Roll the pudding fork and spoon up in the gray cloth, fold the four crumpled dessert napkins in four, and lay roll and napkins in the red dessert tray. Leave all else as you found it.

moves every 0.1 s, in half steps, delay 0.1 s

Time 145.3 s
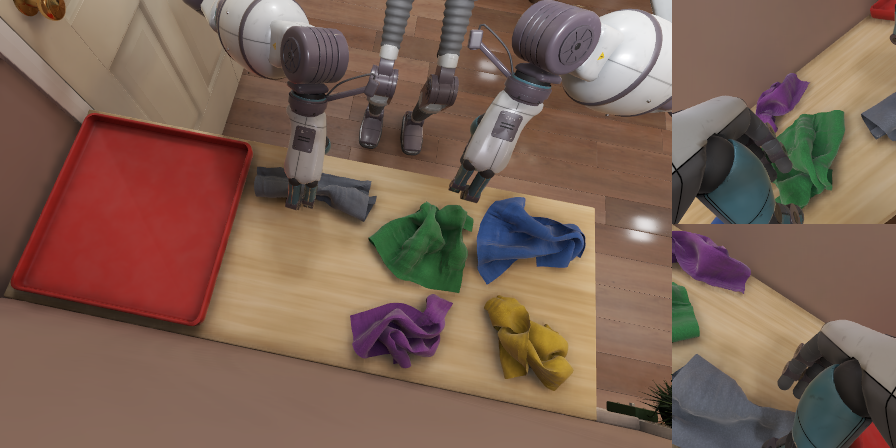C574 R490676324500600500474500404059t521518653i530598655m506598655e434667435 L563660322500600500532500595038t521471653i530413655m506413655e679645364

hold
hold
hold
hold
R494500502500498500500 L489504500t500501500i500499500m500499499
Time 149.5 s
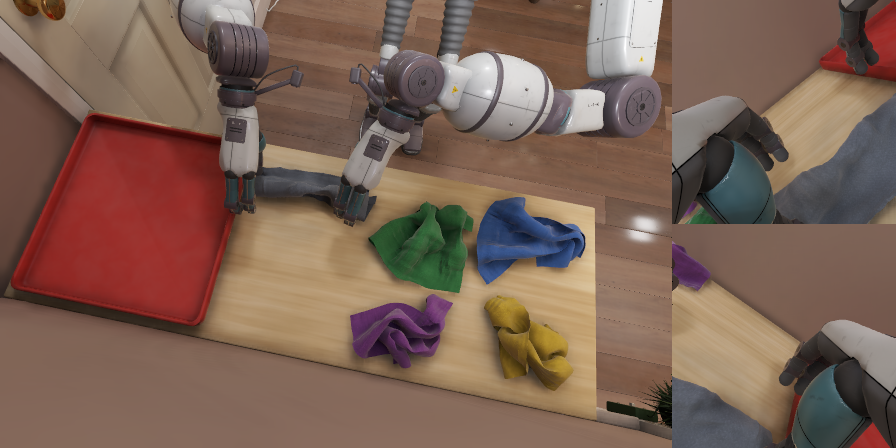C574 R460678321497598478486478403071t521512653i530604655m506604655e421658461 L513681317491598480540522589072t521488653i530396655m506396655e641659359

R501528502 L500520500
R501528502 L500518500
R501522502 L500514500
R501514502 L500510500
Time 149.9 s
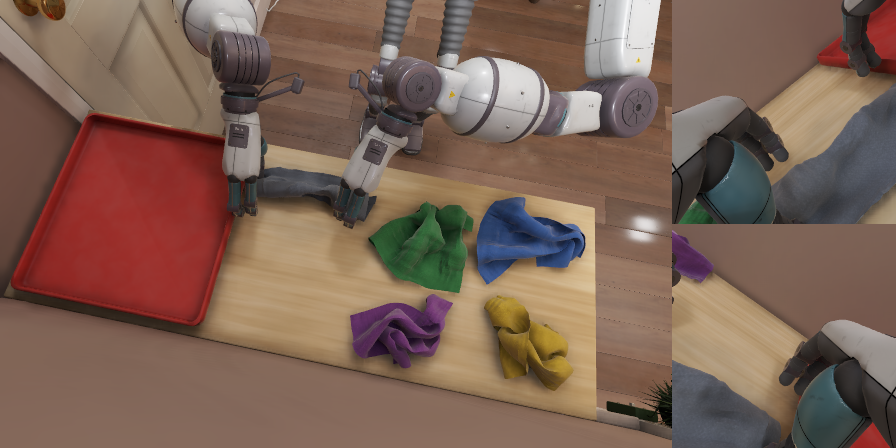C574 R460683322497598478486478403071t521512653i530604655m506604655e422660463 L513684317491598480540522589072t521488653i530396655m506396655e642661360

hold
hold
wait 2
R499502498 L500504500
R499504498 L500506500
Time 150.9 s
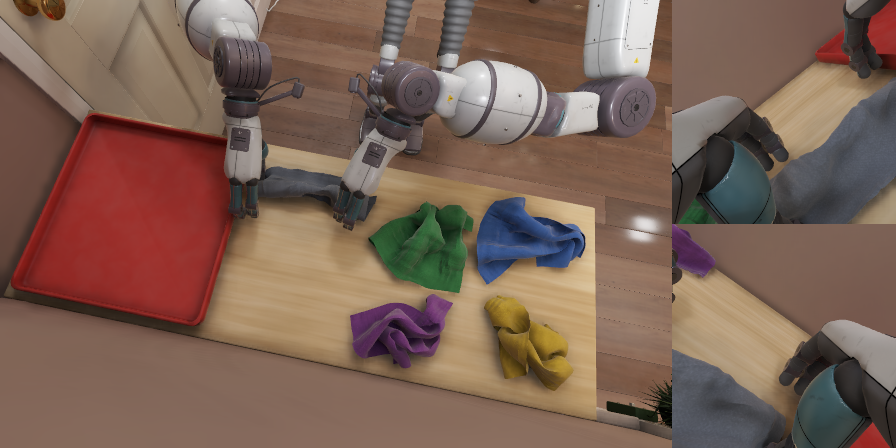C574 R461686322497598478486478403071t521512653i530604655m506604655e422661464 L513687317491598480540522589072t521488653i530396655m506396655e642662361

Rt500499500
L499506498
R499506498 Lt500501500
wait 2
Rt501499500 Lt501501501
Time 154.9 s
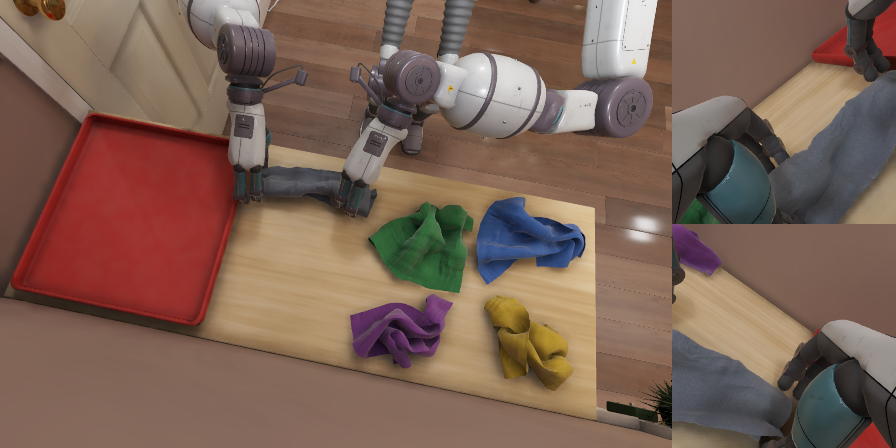C574 R462685328497598479486479403056t522518653i530595654m506594655e420659469 L514685322491598480540522589057t521482654i530405655m506405655e642664362

R501490508t500510500i500490500m500495500 L501490508t500490500i500505500m500506500
R501494508t500510500i500496500m500495500 L503496508502500499500t500490500i500505500m500505500
R504500511t500504500m500499500 L504500511506498498500t501493499i500507499m500504499
R503498514t500503499i500497499m500496499 L507502512507496495500t500500499i500502500m500501500
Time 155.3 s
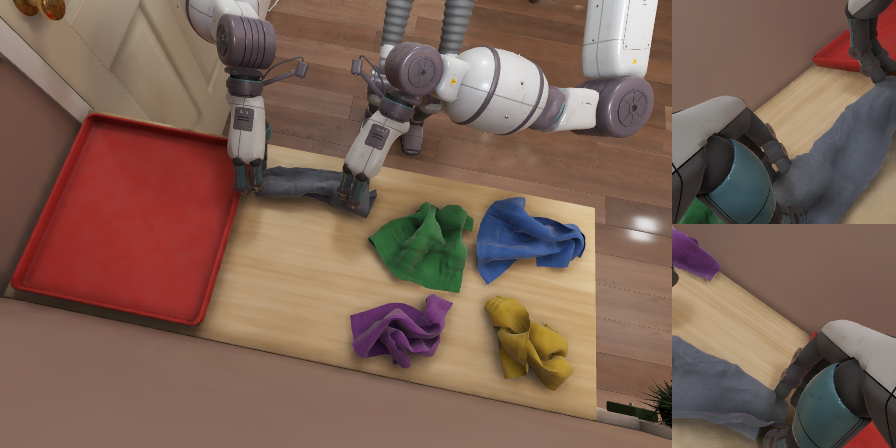C574 R462682330497598478486478403034t522530653i530583654m506585654e419658470 L514683324491598480540522589036t521471654i530415655m506415655e642663362

R504498516t501509498i500491499m500494499 L507502512511494494500t500499500
R504498518502500499500t501516496i499487497m500491498 L507502512512494493500m500499500e489494493
R507502519t501515496i499489497 L507504514513494495500
R506500517502500499500t500511497i500492498m500494499 L509504514513494495500
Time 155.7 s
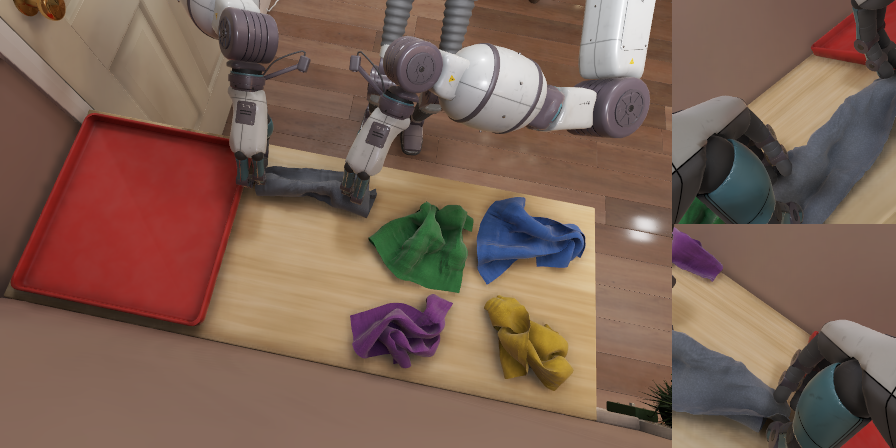C574 R463682333497598479486478403017t522539652i530575653m506578653e419656473 L515683327495599487537514592031t522469653i530417655m506416655e640663361

R507500519502500499500t500501500i500498500m500497500 L509504512515492494500
R507500519t499495502i500502502m500499501 L508504510512492493500
R507502519504500499500t499493503 L505506509511494494500
R506498517t499494502i500503502 L504508505
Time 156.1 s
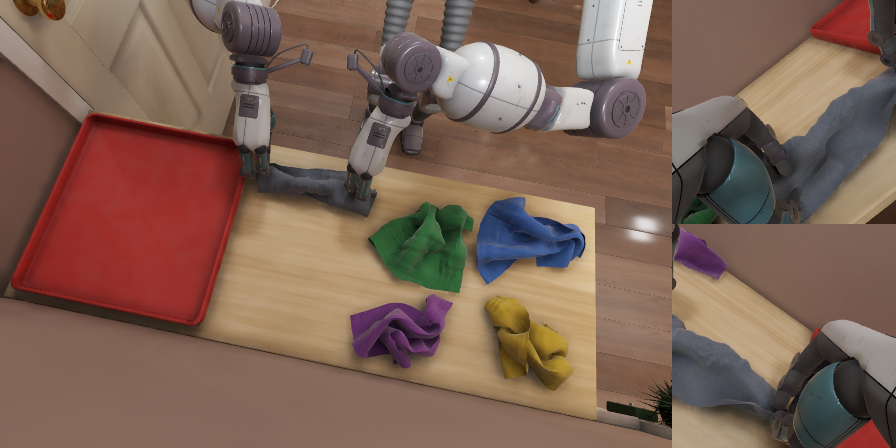C574 R465682337497598480486480403004t523546650i529569652m506573653e418655475 L517684330498600496533505594031t522468654i530417655m506416654e638664361

R506498515t499491502i500510502m500508501 L503508503504498499500
R506500515503500501500 L503512501
hold
L500506500
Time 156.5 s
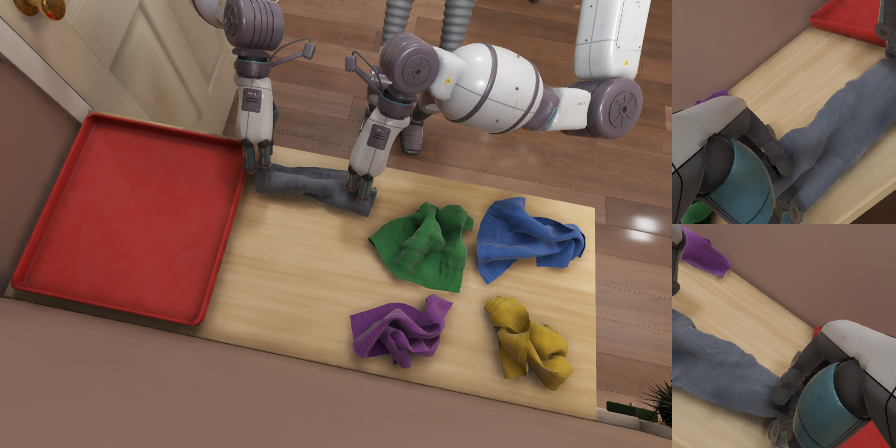C574 R466682340497598481486481403021t521537653i529578655m506579654e417654477 L518686331500600499531501595031t522468654i530417655m506416654e637664362

hold
L500500500
hold
hold
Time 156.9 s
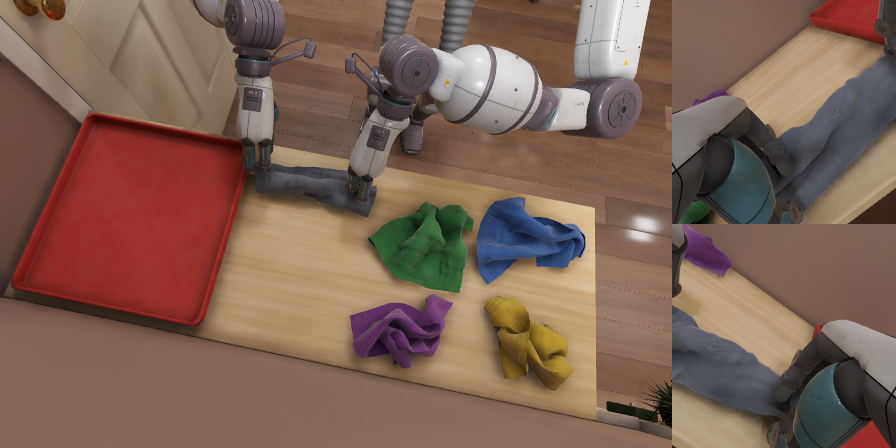C574 R466682341497598482486482403026t521535653i529581655m506581654e417654477 L518686331500600499531501595031t522468654i530417655m506416654e637665362

L500504500
L500508500
L500510500
L500508500
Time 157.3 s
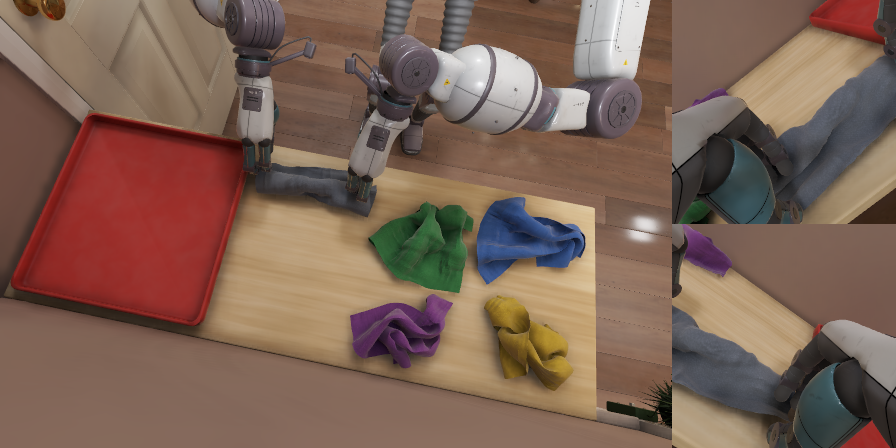C574 R466682341497598482486482403026t521535653i529581655m506581654e417654477 L518687331500600499531501595031t522468654i530417655m506416654e637665362

L500508500
L500510500
L500510500
L500508500
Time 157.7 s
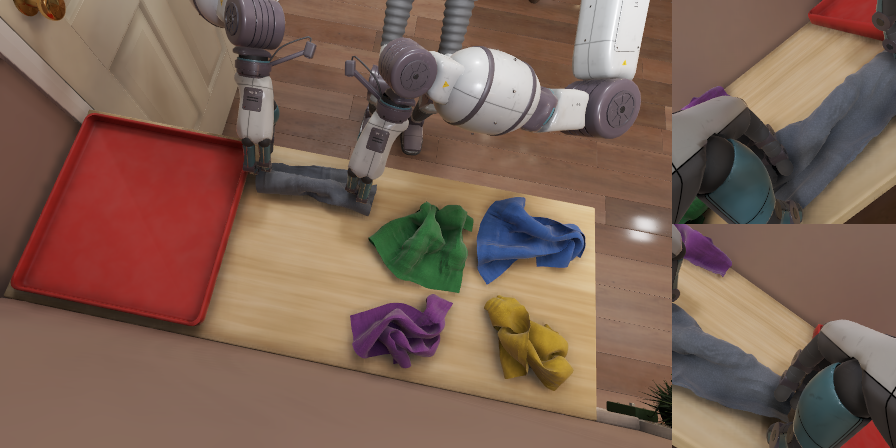C574 R466682341497598482486482403026t521535653i529581655m506581654e417654477 L518689331500600499531501595031t522468654i530417655m506417654e638666363

L500510500
hold
hold
Lt500499500i500501500
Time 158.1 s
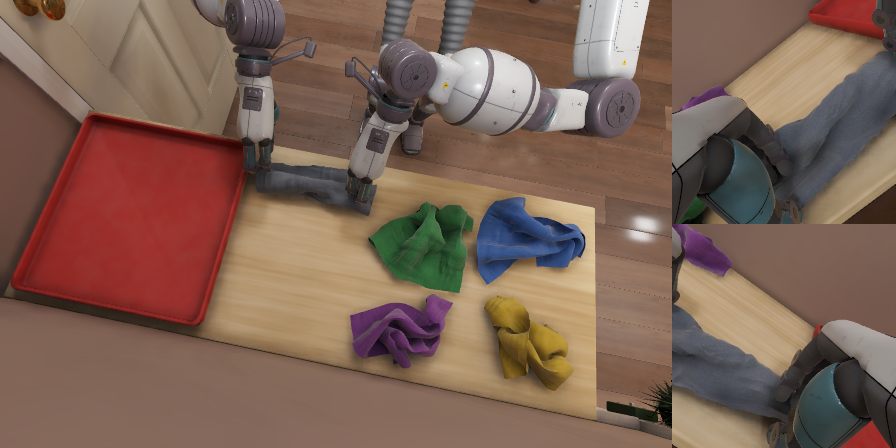C574 R466682341497598482486482403026t521535653i529581655m506581654e417654477 L518689331500600499531501595031t522468653i530417655m506417654e638666363

Lt500495500i500504500m500503500
L499508498t500494500i500505500m500505500
Li500505500
L499508498t500493499i500506500m500505500
Lt500492499i500506500m500505500
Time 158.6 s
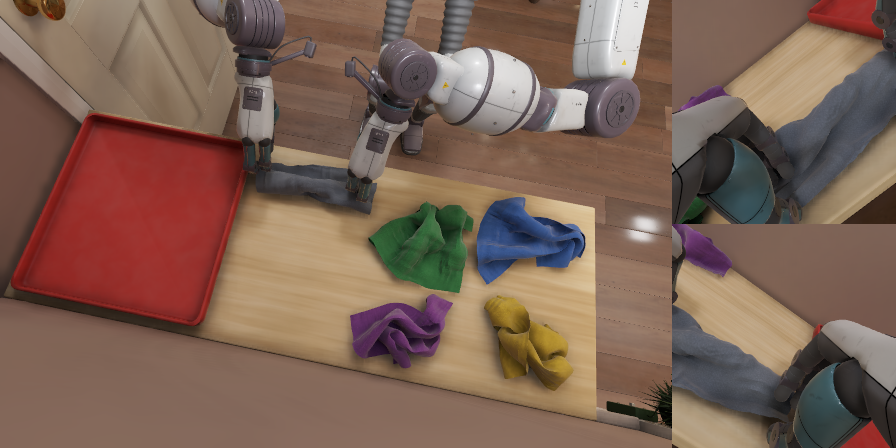C574 R466682341497598482486482403026t521535653i529581655m506581654e417654477 L518689331500600499531501595024t521466654i530421655m506421654e638666363

Li500506500
Lt500495500i500506500m500505500
Lt500496500i500506500m500505500
Lt500495500i500506500m500505500
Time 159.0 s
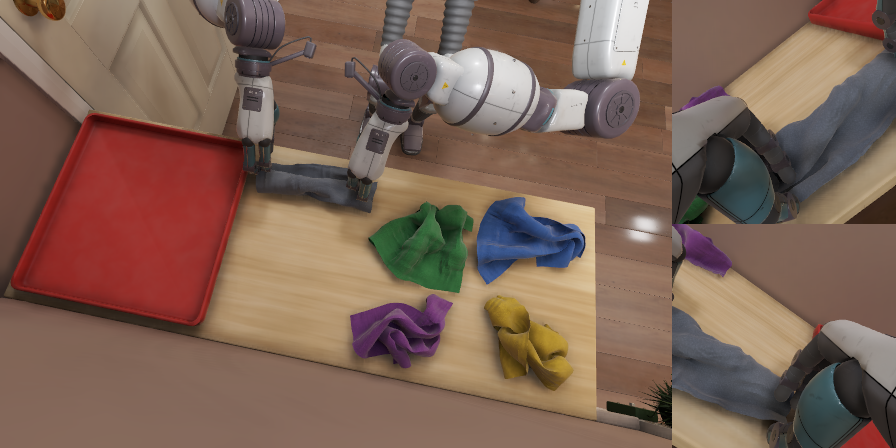C574 R466682341497598482486482403026t521535653i529581655m506581654e417654477 L518689331500600499531501595011t521459653i530428655m506427654e638666363

Lt500494500i500507500m500505500
Lt500494499i500507499m500505500
Lt500494500i500507499m500505500
Lt500494500i500506499m500505500
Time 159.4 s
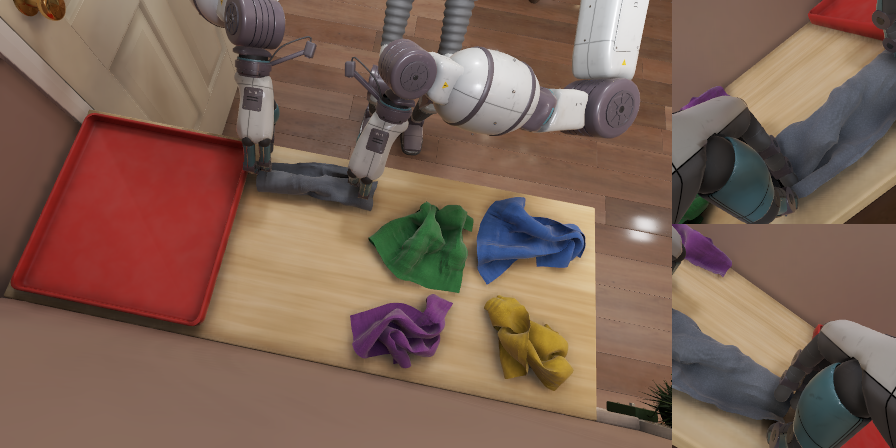C574 R466682341497598482486482403026t521535653i529581655m506581654e417654477 L518689331500600499531501595000t521454654i530435655m506433654e638666363

Lm500505500
Lt500497499i500504499m500501500
Lt501485495i499511496m501504498
Lt502476491i499517493m501507496
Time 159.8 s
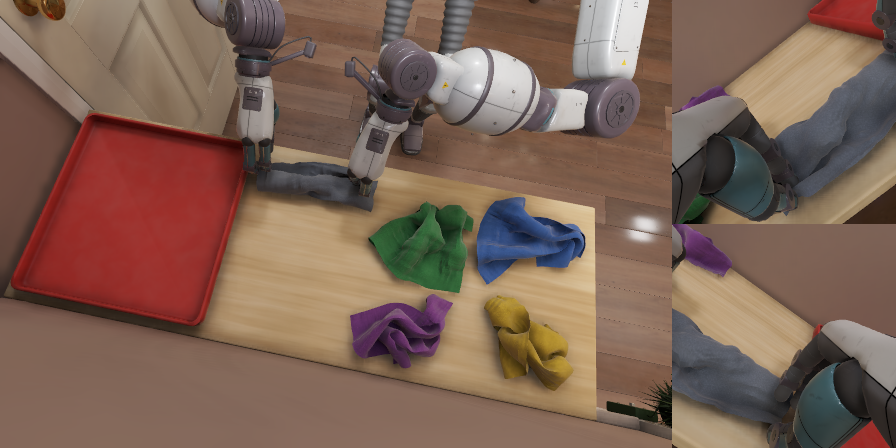C574 R466682341497598482486482403026t521535653i529581655m506581654e417654477 L518689331500600499531501595000t521453654i530435656m506437655e637666363

Lt503469488i499522491m501509496
hold
L501506497i499522491
hold
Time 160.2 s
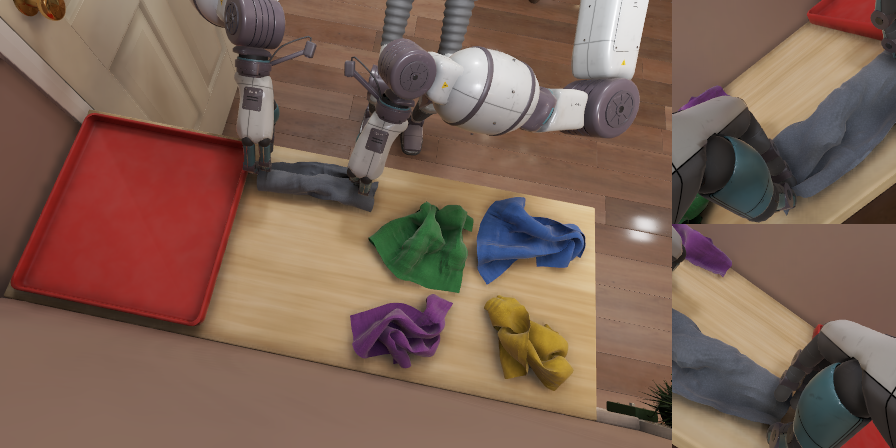C574 R466682341497598482486482403026t521535653i529581655m506581654e417654477 L518689331500600499531501595000t520452654i527435655m506442652e637666363

L501508497
L502508499
hold
hold
L499500498
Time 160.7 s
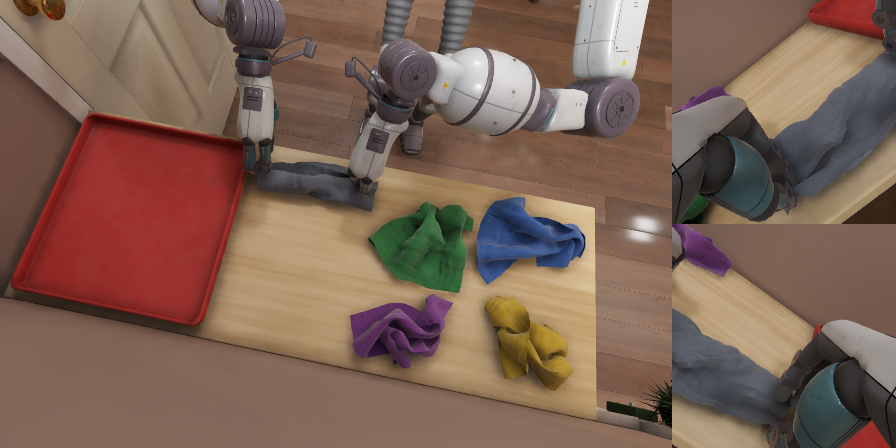C574 R466682341497598482486482403026t521535653i529581655m506581654e417654477 L518689331500600499531501595000t521451654i529435655m507443652e638666363

L501496496
L500488494
L500482494
L499476496
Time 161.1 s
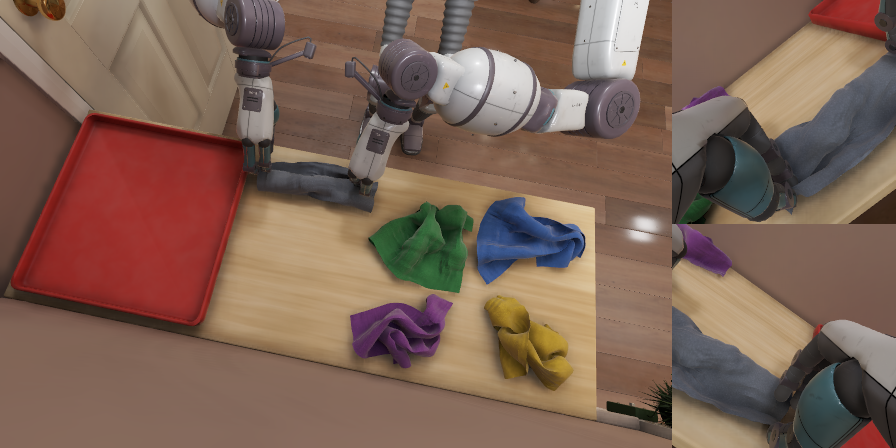C574 R466682341497598482486482403026t521535653i529581655m506581654e417654477 L518688330500600499531501595000t521451654i529435655m507444652e637666362

L499476496
L498474494
L499474492
L500474494
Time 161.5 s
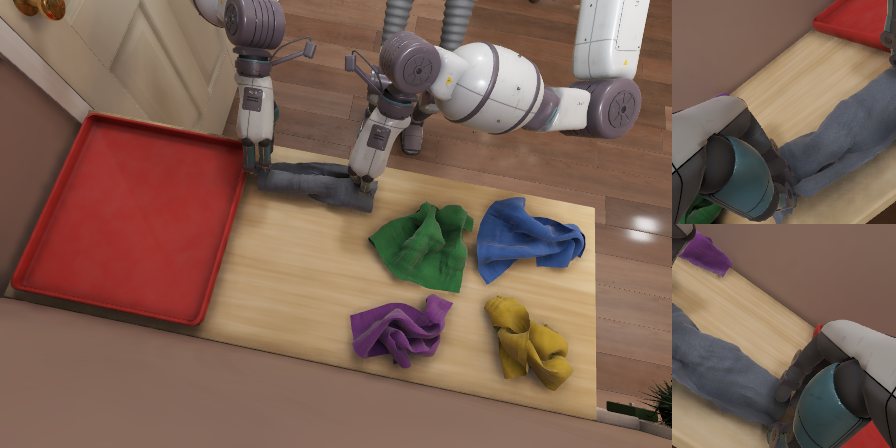C574 R466682341497598482486482403026t521535653i529581655m506581654e417654477 L518683329500600499531501595000t521451654i529435655m507444652e636664361

L500478494
L499482496
L499486496e499488492
L499492498
